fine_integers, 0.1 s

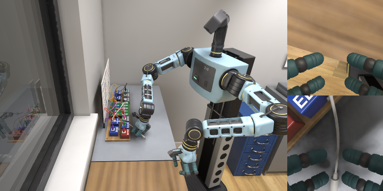R 470 -56 6, 12 -22 -97, -88 -48 0, 17, tips 19 -17 109, 19 17 109, -19 16 109, -19 -16 109. L 435 380 135, 12 0 -99, 0 -100 0, 27, tips 19 22 109, 19 -21 109, -19 -22 109, -19 21 109. Base. Camera 839 910 854, -33 -81 -48, -93 35 4
46979,-5642,594,25783,-15237,3284,1721,1857,-1691,10897,1857,1650,10867,-1857,1631,10865,-1857,-1628,10853,43472,38018,13491,31354,50,1887,2678,1854,2158,10941,1857,-2140,10924,-1857,-2160,10877,-1857,2091,10897,0,0,0

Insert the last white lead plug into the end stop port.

46975,-5646,231,25804,-15237,3297,1764,1857,-1723,10922,1857,1721,10882,-1857,1712,10880,-1857,-1615,10865,43469,38004,13494,31347,49,1890,2686,1853,2225,10907,1857,-2142,10933,-1857,-2212,10893,-1857,2091,10904,0,-4,1
